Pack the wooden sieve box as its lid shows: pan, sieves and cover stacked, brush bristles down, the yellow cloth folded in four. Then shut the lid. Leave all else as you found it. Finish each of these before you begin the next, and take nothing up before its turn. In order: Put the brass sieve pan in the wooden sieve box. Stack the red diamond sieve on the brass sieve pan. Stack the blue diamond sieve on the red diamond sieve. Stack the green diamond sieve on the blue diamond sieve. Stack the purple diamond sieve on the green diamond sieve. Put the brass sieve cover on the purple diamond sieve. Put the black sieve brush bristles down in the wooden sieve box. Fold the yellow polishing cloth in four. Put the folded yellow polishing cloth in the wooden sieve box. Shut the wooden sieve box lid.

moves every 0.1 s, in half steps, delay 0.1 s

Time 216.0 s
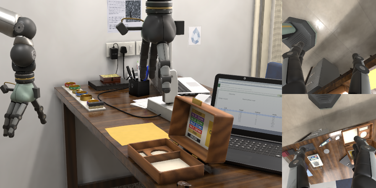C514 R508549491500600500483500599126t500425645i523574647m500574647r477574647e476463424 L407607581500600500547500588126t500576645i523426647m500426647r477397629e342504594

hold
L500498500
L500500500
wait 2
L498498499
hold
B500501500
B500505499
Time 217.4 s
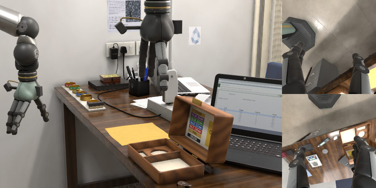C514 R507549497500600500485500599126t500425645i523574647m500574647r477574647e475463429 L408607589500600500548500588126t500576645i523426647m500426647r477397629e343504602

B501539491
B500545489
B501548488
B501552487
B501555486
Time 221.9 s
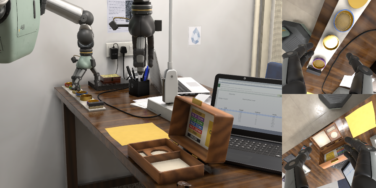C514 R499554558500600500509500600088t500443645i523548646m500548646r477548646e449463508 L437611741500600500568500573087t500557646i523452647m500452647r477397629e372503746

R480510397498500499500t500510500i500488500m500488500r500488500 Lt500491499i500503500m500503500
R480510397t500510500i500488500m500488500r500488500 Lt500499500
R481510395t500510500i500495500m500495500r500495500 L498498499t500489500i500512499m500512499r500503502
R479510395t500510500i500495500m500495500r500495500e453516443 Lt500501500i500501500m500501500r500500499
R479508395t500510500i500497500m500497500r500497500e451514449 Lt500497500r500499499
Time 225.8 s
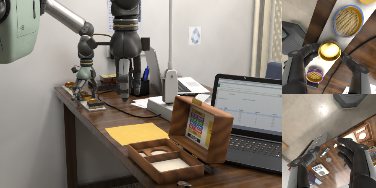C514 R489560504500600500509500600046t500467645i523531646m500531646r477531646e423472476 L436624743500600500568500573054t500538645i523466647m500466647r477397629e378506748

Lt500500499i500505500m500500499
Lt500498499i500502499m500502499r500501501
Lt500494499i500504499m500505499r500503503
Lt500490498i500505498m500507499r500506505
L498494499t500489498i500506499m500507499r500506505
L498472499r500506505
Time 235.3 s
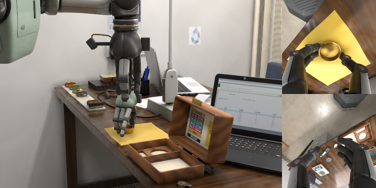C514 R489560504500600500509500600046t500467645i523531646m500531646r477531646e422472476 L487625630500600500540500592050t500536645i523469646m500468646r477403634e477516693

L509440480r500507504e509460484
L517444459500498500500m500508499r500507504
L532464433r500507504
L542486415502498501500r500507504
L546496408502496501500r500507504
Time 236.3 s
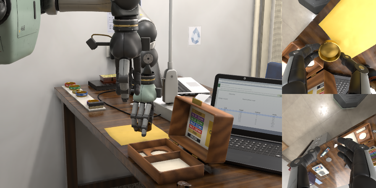C514 R489560504500600500509500600046t500467645i523531646m500531646r477531646e422472476 L504612596499600500537500593050t500535645i523468646m500468647r477421645e483511660

L546496410499498497500
L543498413499496497500
L532496433
L522494452
L512496481
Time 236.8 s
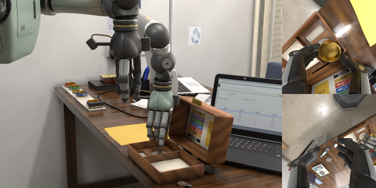C514 R489560503500600500509500600046t500467645i523531646m500531646r477531646e422472476 L516611571500600500534500594050t500535645i523468646m500468647r477422645e474514626

hold
hold
hold
hold
hold
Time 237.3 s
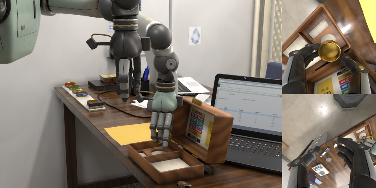C514 R489560504500600500509500600046t500467645i523531646m500531646r477531646e422472476 L518611569500600500534500594050t500535645i523468646m500468647r477422645e474514624

L495496503
L495496503
hold
hold
L492514504498500493500
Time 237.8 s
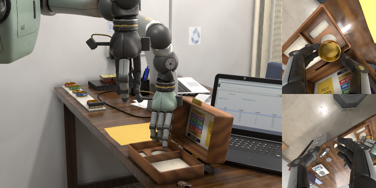C514 R489560504500600500509500600046t500467645i523531646m500531646r477531646e422472476 L517611569500600500534500594050t500535645i523468646m500468647r477422645e474514624

L488530505494500486500
L486534504493498483500
L491530501494498487500
L493526502496500492500
L495522503
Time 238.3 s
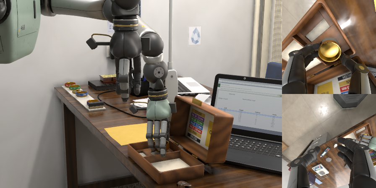C514 R489560504500600500509500600046t500467645i523531646m500531646r477531646e422472476 L516619569511599496533500594050t500535645i523468646m500468647r477422645e477517633

L493512502
L491504503501500503500
L494506504503500509500
L499508504506502514500
L501512503508502515500
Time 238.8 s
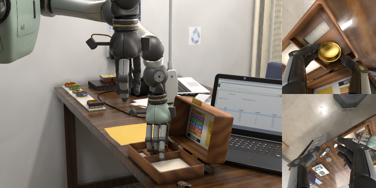C514 R489560504500600500509500600046t500467645i523531646m500531646r477531646e422472476 L515621569507600497533501594050t500535645i523468646m500468647r477422645e476519632

L502512501506500513500
hold
hold
hold
L499502504
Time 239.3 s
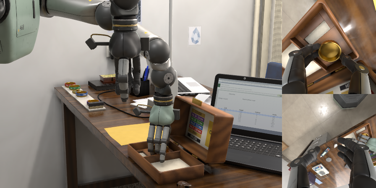C514 R488560504500600500509500600046t500467645i523531646m500531646r477531646e423472476 L515622569500600500534500594050t500536645i523469646m500468646r477422645e472522622

L499496504
hold
L496502505
L494504504
L496508505
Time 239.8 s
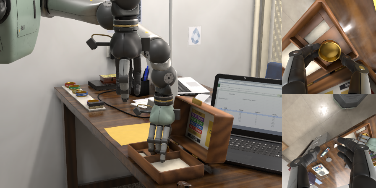C514 R489560504500600500509500600046t500467645i523531646m500531646r477531646e422472476 L516622569500600500534500594050t500536645i523469646m500468646r477422645e472522623

hold
hold
hold
L496504505
L496502505t500493499i500505499m500505499
L496500505t500498500i500502500m500502500
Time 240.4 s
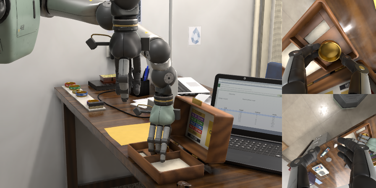C514 R489560504500600500509500600046t500467645i523531646m500531646r477531646e423472476 L516622569500600499534501594050t500536645i523469646m500468646r477422645e472522623

Lt500501500i500499500m500499500
L495500503
Lt500501500i500499500m500499500
Li500499500m500499500
Lt500502500i500497500m500497500
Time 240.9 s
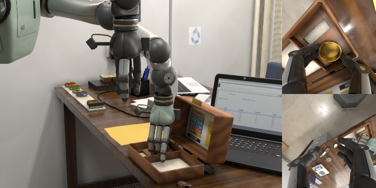C514 R489560504500600500509500600046t500467645i523531646m500531646r477531646e422472476 L516622569500600500534500594053t500538645i523468646m500467646r477422645e472522623

hold
L495496503i500496500m500496500
L497476503
L497452503i500498500m500498500
L497442503t500499500r500494497
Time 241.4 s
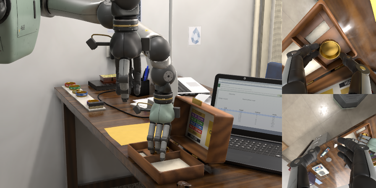C514 R489560504500600500509500600046t500467645i523531646m500531646r477531646e422472476 L516619569500600500534500594057t500539645i523465646m500464646r477422645e472521623

L496450505r500486492
L497470503m500500501r500486492
Li500499501r500487491
Lr500488491
L497498503r500490492
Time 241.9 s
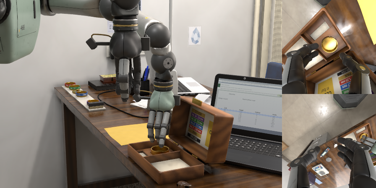C514 R489560504500600500509500600046t500467645i523531646m500531646r477531646e422472476 L516611569500600500534500594057t500539645i523464646m500463647r477407637e474514626

L495498509t500502500i500498500m500498500
L485498529500494500500t500505500i500495500m500495500r500496497
L473500552500486500500t500507500i500493500m500493500e527488567
L460500578500480500500m500494500r500499499e530476596
L451498594498476499500e529480614
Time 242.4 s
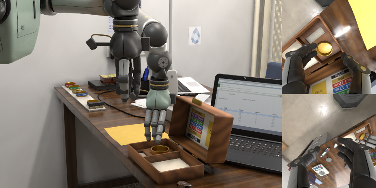C514 R489560504500600500509500600046t500467645i523531646m500531646r477531646e422472476 L511611579501600501525499597068t500544645i523458647m500458647r477397629e480511640

L446498602500472500500e522494616
L445500600499472502500r500497498e511500609
L445500598499474502500r500497497e503490602
L447498599500474500500e496482597
Re507502504 L447500601500474500500r500499499e488490595
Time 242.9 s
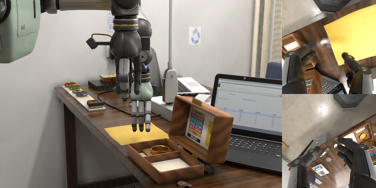C514 R489560504500600500509500600046t500467645i523531646m500531646r477531646e422472476 L498611604501600500502500600071t500545645i523457647m500457647r477398630e483509666

L447500601501474503500e484496596
L447500601499472502500
L446502602499472502500
L446500602502474501500
L446500602502474501500
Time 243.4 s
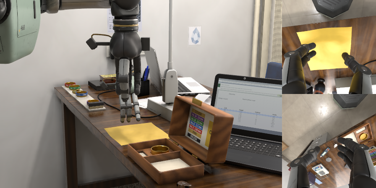C514 R489560504500600500509500600046t500467645i523531646m500531646r477531646e422472476 L484611631500600500476500597071t500545645i523457647m500457647r477397629e477508694

L446500602500472500500e447500594
L447500599499472502500e439498592
L447500599499474502500e429500591
L446502602502474501500
L447500601502472501500
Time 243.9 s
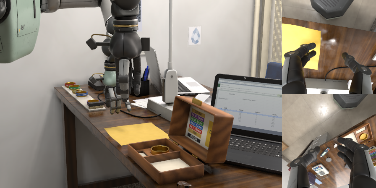C514 R489560504500600500509500600046t500467645i523531646m500531646r477531646e422472476 L470612658500600500453500588071t500545645i523456647m500457647r477397629e461508720

L447500601500472500500
L446502602500472500500
L446500602500472500500
L447500599502474501500
L445500598502474501500
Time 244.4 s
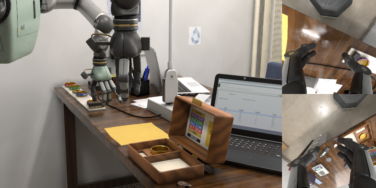C514 R489560504500600500509500600046t500467645i523531646m500531646r477531646e422472476 L456612685500600499432501573071t500545645i523456647m500457647r477397629e428511743

L445502600502472501500
L447502599500472500500
L447500599500472500500e368500500
L444500602502472501500e384488490
L447500601502474501500
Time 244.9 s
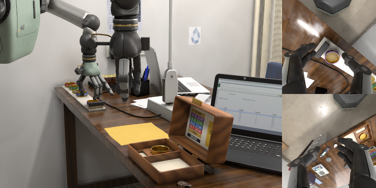C514 R489560504500600500509500600046t500467645i523531646m500531646r477531646e423472476 L441613715500600500414500551071t500545645i523456647m500457647r477397629e382512749

L451500600502472501500e417476484
L451500602502470501500e430476482
L453500600502472501500e439484480
L452500602500472500500
L455500601501470498500
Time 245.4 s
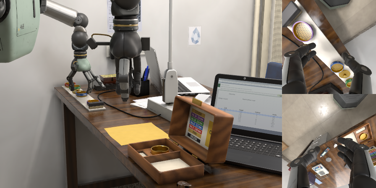C514 R489560504500600500509500600046t500467645i523531646m500531646r477531646e423472476 L429613740500600500404500529071t500545645i523456647m500457647r477397629e365508744

L456500604503468499500
L459500602502470501500e485504493
L460500605502472501500
L460500605500474500500
L462500605500476500500
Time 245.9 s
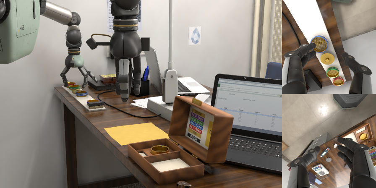C514 R489560504500600500509500600046t500467645i523531646m500531646r477531646e423472476 L418614769500600500400500501071t500545645i523456647m500457647r477397629e359507742

L465500604502476501500
L466500605502476501500e535510515
L470500606502476501500e548514520
L473500605502474501500e563516520
L476500601502476501500
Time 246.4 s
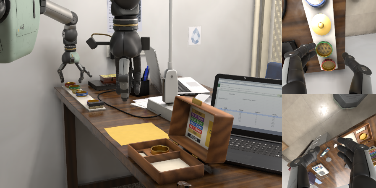C514 R489560504500600500509500600046t500467645i523531646m500531646r477531646e423472476 L410614798500600499402500479071t500545645i523456647m500457647r477397629e368508745

L479500584502480501500
L485498558502486501500
L492496531502492501500
L497496510
hold
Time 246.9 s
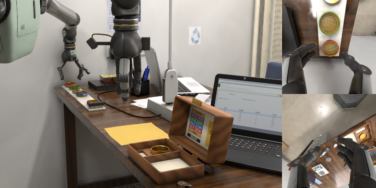C514 R489560504500600500509500600046t500467645i523531646m500531646r477531646e423472476 L407614815500600499406499465071t500545645i523456647m500457647r477397629e386512749

hold
hold
hold
L499498496
hold
hold
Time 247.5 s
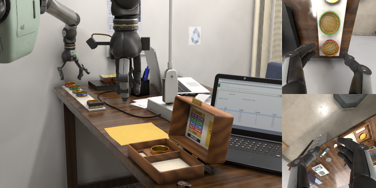C514 R489560504500600500509500600046t500467645i523531646m500531646r477531646e423472476 L407614815499600500406499465071t500545645i523456647m500457647r477397629e385512749

L499498497
hold
hold
L496520501
L492540504
L492542504
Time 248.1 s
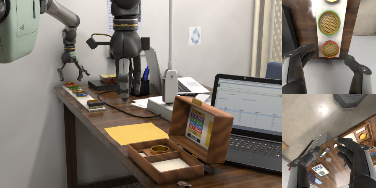C514 R489560504500600500509500600046t500467645i523531646m500531646r477531646e423472476 L406618815499600500406499465071t500545645i523456647m500456647r477397629e386513749

L496534501
L497520497
hold
hold
Lt500498500i500502500m500502500
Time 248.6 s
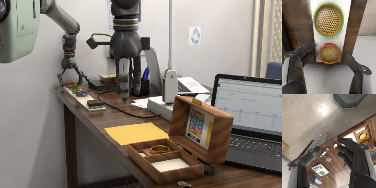C514 R489560504500600500509500600046t500467645i523531646m500531646r477531646e423472476 L406624815499600500406499465071t500545645i523456647m500456647r477397629e389516749

L498498499t500495500i500505500m500505500
hold
Lt500495500i500505500m500505500
Lt500495500i500505500m500505500
Lt500495500i500501500m500505500
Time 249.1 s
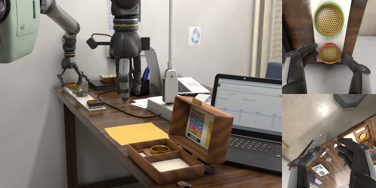C514 R489560504500600500509500600046t500467645i523531646m500531646r477531646e423472476 L406624815500600500406499466062t500541645i523460647m500461647r477397629e390516749

Lt500495500m500500499
Lt500495500
Lt500495500
Lt500495500
Lt500495500m500500501
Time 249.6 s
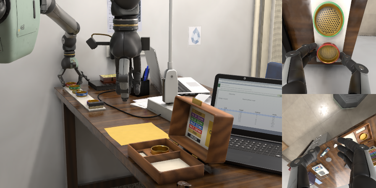C514 R489560504500600500509500600046t500467645i523531646m500531646r477531646e423472476 L406624815500600500406499465056t500535645i523460647m500461646r477397629e389516749

Lt500495500i500500499
Lt500498499i500502499m500503500r500501501
Lt500495498i500506499m500506499r500504504
Lt500493498i500509500m500509499r500506505
Lr500506505
L499494497t500493499m500509499r500506505
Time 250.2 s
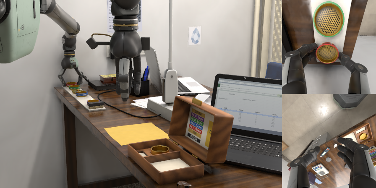C514 R489560504500600500509500600046t500467645i523531646m500531646r477531646e423472476 L406624815500600500406500465053t500531644i523461646m500461646r477401633e390516749

L497472497t500493499r500506505
L497450491t500492499i500505499m500510499r500507505
L503446463500508500500t500491498m500511499
L509452432500516500500
L515468408500522500500r500504503
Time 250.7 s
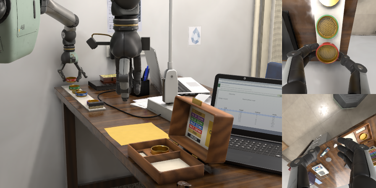C514 R489560504500600500509500600046t500467645i523531646m500531646r477531646e423472476 L406615810499600500405500469052t500531645i523465646m500461646r477410639e382512749

L520484393501526498500r500505503
L523494390498526499500
L523498388498526499500r500501500
L529498390498522499500r500501500
L533496391498520499500r500502501e476502488
